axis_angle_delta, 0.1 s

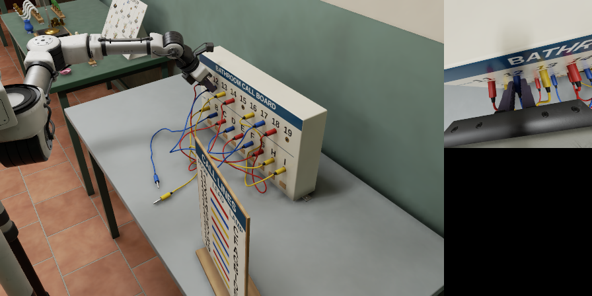R 859 198 213, 56 -1 -83, -1 -100 0, 14. Base. Camera 205 -852 885, 44 66 -60, 83 -56 -2

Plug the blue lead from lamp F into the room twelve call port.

position: 0.0 0.0 0.0; gripper: 3.2
base: 0.0 0.0 0.0
